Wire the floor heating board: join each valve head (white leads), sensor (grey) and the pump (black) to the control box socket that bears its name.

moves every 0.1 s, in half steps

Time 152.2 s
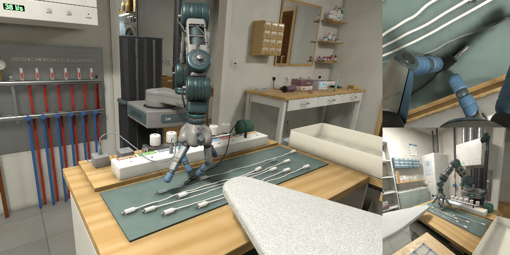C516 R506595438500600500422500562020t500480657i624500638m500519657r376500638e502475485

R492514506
R493510504
R491506508
R489502509
R489500509
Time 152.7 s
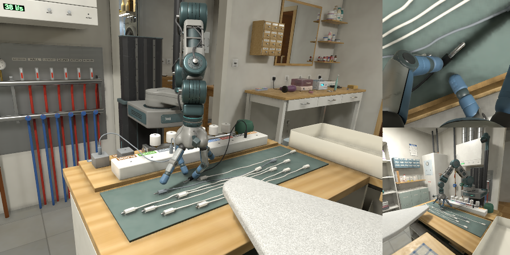C516 R503597440500600500422500562021t500480657i624500638m500519657r376500638e501475484

R497502502t500500501
R504506495
R507510496t500500501
R503514498
hold
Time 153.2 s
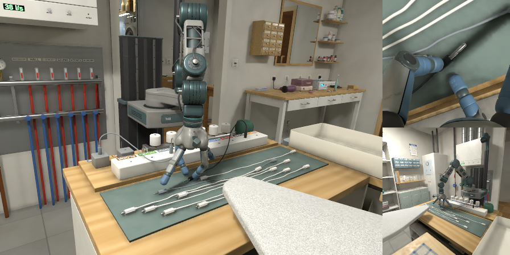C516 R504597439500600499422501562020t500481657i624500638m500519657r376500638e501475484

hold
hold
hold
Rt500502499i499500501m500497499
Rt500505498i496500504m500493497r502500502
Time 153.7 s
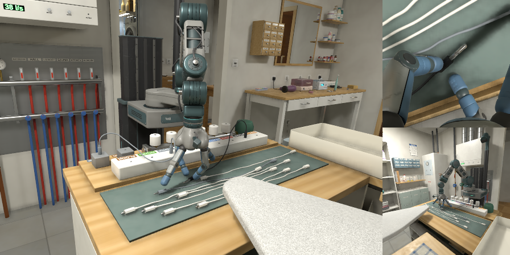C516 R504598439500600499422501562019t500481657i624500638m500518657r376500638e501476484

Rt500505498i493500506m500492497r505500504
R496508505r506500505
Ri495500504m500498499r506500505
Ri494500504r507500505
Ri494500504r507500505
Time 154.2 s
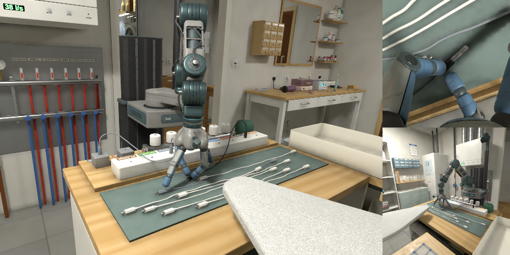C516 R504598439500600499422501562007t500486655i615500646m500512654r385500646e501476484

Ri494500504r506500504
Ri496500503r504500503
R497508502i497500502r503500502
hold
hold
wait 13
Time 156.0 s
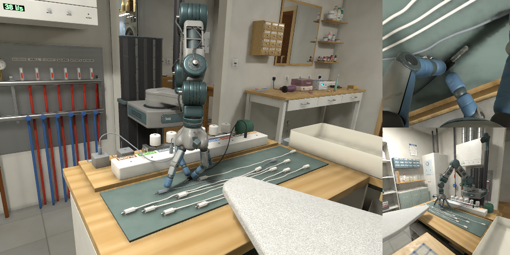C516 R504598439500600499422501562007t500486654i609500649m500512654r391500649e501476484

hold
hold
hold
hold
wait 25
R498496504t500499501i501500499r499500499
